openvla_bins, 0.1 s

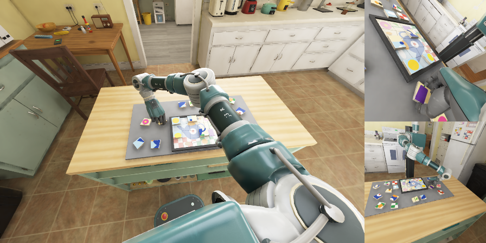R -120 -9 688, -1 59 81, 55 68 -48, 26, tips 15 18 125, 15 75 126, 6 43 73, -10 40 65, -21 39 59. Base. Camera 578, 0 -58 -81

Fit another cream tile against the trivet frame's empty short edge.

128 128 128 128 128 128 27 128 130 128 128 126 128 128 128 128 128 128 128 129 128 127 128 128 128
